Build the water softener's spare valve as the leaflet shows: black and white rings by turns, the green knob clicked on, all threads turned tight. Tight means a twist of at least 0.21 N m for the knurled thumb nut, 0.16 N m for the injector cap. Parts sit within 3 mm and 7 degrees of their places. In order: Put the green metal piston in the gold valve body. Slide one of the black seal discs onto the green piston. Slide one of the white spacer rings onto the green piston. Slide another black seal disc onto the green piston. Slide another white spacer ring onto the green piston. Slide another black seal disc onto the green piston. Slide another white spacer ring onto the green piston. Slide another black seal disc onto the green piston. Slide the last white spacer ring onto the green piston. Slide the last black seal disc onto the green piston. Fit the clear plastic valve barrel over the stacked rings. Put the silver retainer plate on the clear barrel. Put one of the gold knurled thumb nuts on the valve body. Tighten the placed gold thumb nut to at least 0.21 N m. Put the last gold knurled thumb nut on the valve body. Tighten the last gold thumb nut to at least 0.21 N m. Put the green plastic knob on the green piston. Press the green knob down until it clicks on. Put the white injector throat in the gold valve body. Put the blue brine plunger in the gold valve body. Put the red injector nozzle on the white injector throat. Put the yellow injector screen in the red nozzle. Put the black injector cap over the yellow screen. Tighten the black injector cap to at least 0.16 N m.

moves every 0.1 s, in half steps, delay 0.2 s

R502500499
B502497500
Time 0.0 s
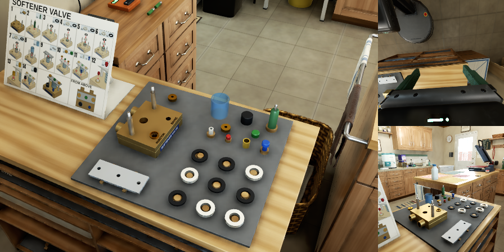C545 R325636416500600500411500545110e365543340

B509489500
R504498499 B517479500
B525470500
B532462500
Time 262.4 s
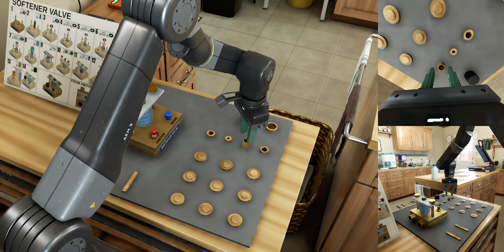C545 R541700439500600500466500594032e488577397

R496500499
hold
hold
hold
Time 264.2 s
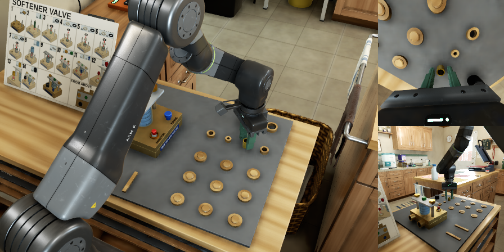C545 R541707439500600500466500594032e490581400

R499498498
hold
R498498499500500500483
R498498499
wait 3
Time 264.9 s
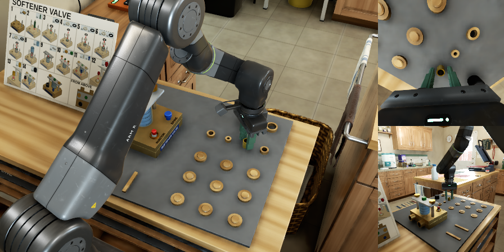C545 R541707439500600500466500594020e490581400

hold
R496496499
R488480498500500500494
R473462498
R444452498
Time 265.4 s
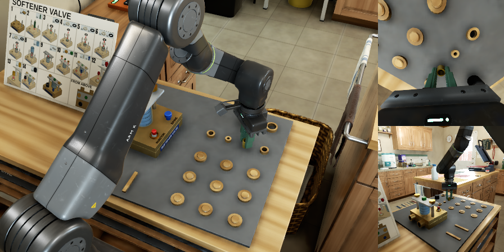C545 R540706439500600500466500594020e489580399

R417450498
R402454500
R396460498
R396464498
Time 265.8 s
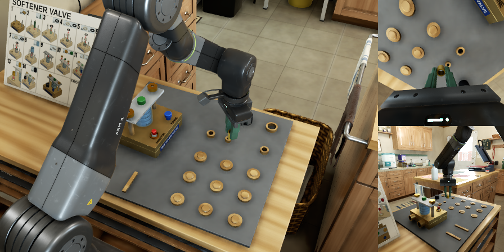C545 R524695439500600500466500594020e477569396

R396466498
R394470497
R394474497
R397480496
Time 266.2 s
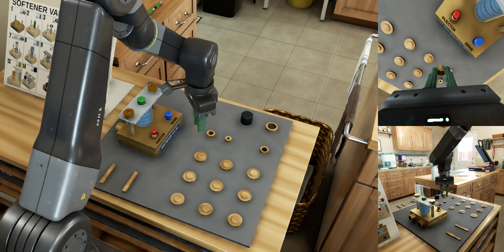C545 R501688439500600500466500594020e462560391

R405488496
R423496498
R442502499
R463506497
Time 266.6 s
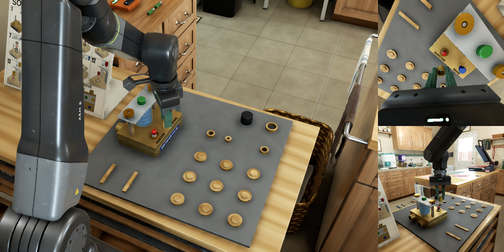C545 R479686439500600500466500594020e451556388

R480508498
R490508497
R496506499
hold
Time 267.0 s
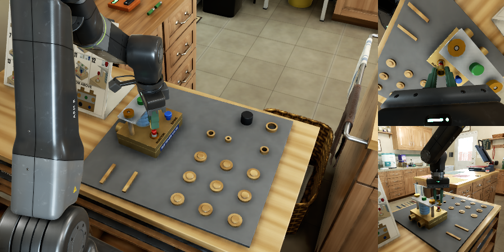C545 R474688439500600500466500594020e448556388

R501500498
hold
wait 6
R501510498
R501522496
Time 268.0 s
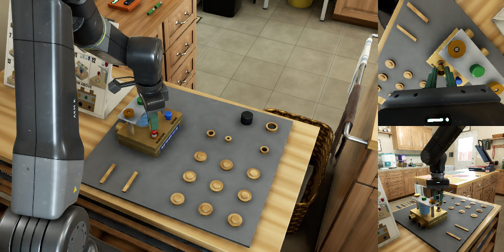C545 R474688439500600500466500594020e449556389

R501524498
R499520498
R499518498
R501516498
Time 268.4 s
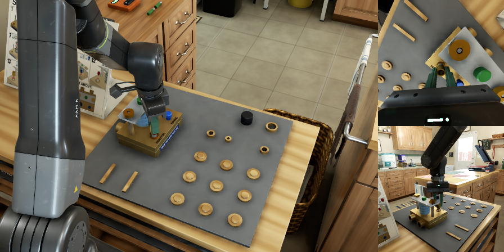C545 R475693439500600500466500594020e449559392

R501510498
R499506498
hold
hold
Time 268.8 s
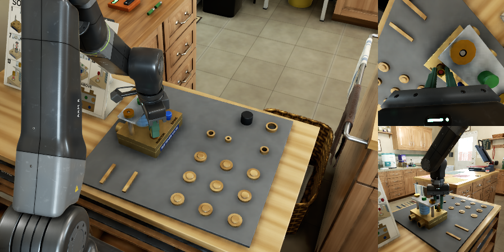C545 R474696439500600500466500594020e450560394

hold
R501498498500500500514
hold
hold
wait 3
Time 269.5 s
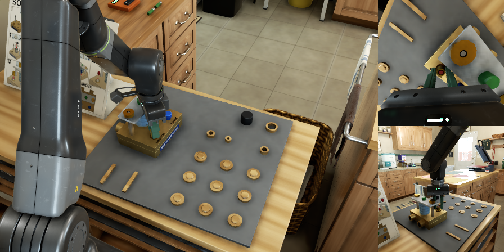C545 R475696439500600500466500594034e450560394

R506492500
R519480506
R543472515
R570472525
R589478531
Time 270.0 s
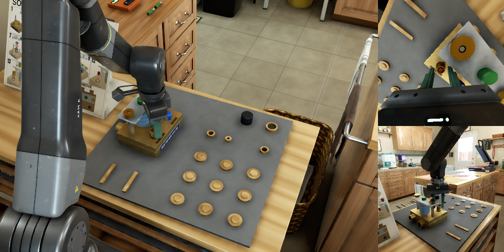C545 R479692441500600500466500594034e452559393

R594484535
R596490535
R596494535
R596498535
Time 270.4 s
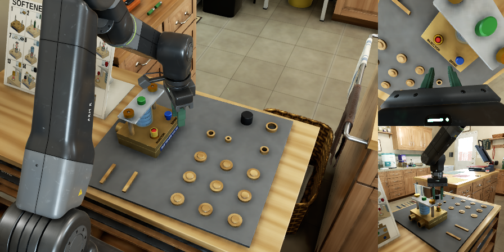C545 R497689448499600499466500594034e462564396

R596502535
R596506535
R594510535
R588514533
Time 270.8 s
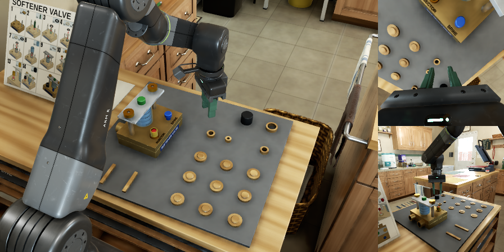C545 R522689457499600499466500594034e474573402

R581520531
R566524524
R545526516
R526524510
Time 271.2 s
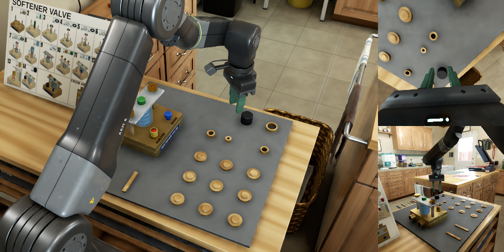C545 R540694463499600499466501594034e485586407

R511518505
R504512501
R502506499
R501502498
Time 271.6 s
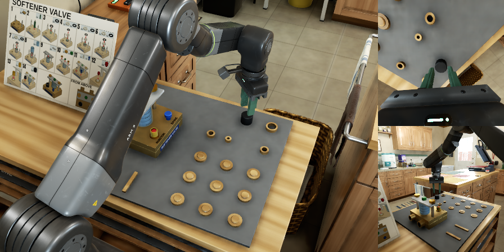C545 R544698465500600499466500594034e488591409

R498500499
hold
hold
hold
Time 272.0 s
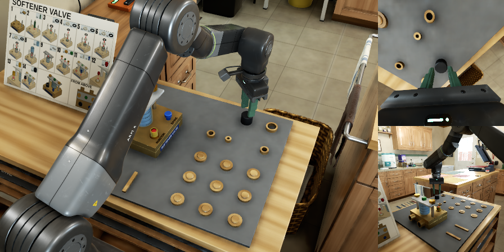C545 R544699465500600500466500594034e488591409

hold
hold
hold
R498498499
hold
hold
R499498498500500500514
hold
R498498499
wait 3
R499508498
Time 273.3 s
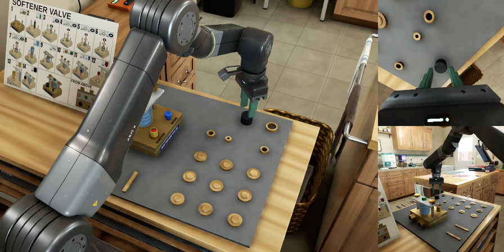C545 R544699465500600500466500594048e488591409

R501522498
R501528498
R499524498
R499516498
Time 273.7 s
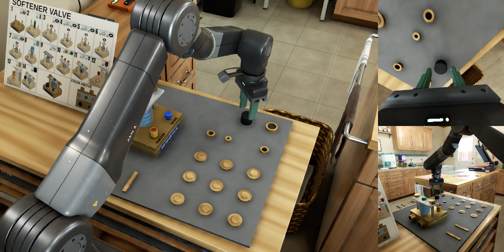C545 R544703465500600499466500594048e489593411

R498508499
R498504499
hold
hold
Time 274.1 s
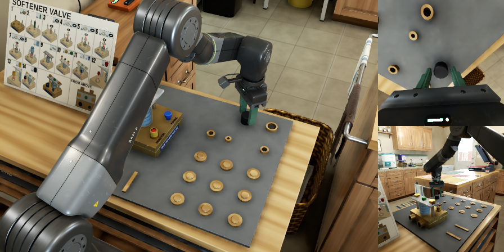C545 R544706465500600500466500594048e489595411

hold
R499498498500500500479
hold
hold
hold
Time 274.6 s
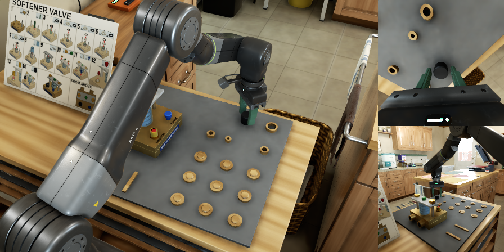C545 R544706465500600499466500594036e489595411

hold
hold
R494488498
R483472493
R463460485
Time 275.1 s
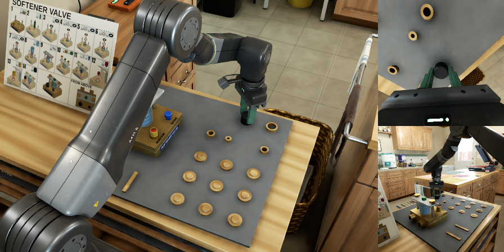C545 R544705465500600499466500594036e489594411

R437454475
R417454469
R408460464
R407466464500500500500
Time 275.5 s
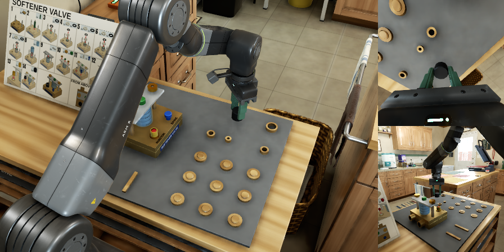C545 R529695459500600500466500594036e481581406

R407468464
R405470463
R405472463
R405476463
